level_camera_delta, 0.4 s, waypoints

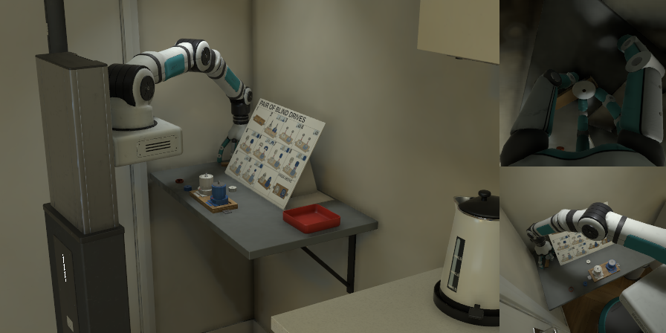R -37 775 2447, 0 100 0, 6 0 -100, 40, tips 0 -24 149, 82 -26 147, 17 24 148, -17 24 149, -82 -26 147. Base. Camera 792, 0 31 95, 100 1 0

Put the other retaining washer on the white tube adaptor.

R499491501500500500483t500505500i500500500m498498500r502497500l501500500 B500500500
